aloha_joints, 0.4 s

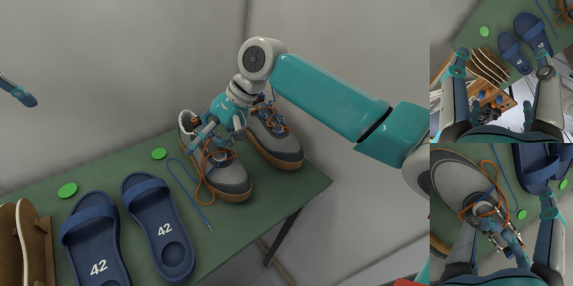R joints 8 16 -6 95 35 -82 -4, 436 -252 124, 26 35 -90, 92 18 33, 1, tips 0 -7 111, 79 0 120, 0 8 111, -80 0 120. L joints 74 30 -69 84 -101 89 -23, 480 88 312, 0 0 -100, 0 -100 0, 126, tips 0 73 123, 73 0 123, 0 -73 123, -73 0 123. Torso joints 665. Base. Head -36 44. Camera 142 -48 462, 58 -42 -70, -59 -81 0
[1.286, 0.525, -1.203, 1.473, -1.766, 1.558, -0.401, 1.00, 0.000, 0.073, 0.123, 0.073, 0.000, 0.123, 0.000, -0.073, 0.123, -0.073, 0.000, 0.123, 0.138, 0.283, -0.101, 1.666, 0.606, -1.437, -0.070, 0.01, 0.000, -0.007, 0.111, 0.079, 0.000, 0.120, 0.000, 0.008, 0.111, -0.080, 0.000, 0.120, 0.665, 0.000, 0.000, 0.000, -0.629, 0.775]

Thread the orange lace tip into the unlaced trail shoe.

[1.287, 0.524, -1.203, 1.473, -1.766, 1.558, -0.401, 1.00, 0.000, 0.073, 0.123, 0.073, 0.000, 0.123, 0.000, -0.073, 0.123, -0.073, 0.000, 0.123, 0.141, 0.296, -0.112, 1.651, 0.578, -1.416, -0.084, 0.00, 0.000, -0.003, 0.108, 0.079, 0.000, 0.120, 0.000, 0.002, 0.107, -0.079, 0.000, 0.120, 0.665, 0.000, 0.000, 0.000, -0.628, 0.776]
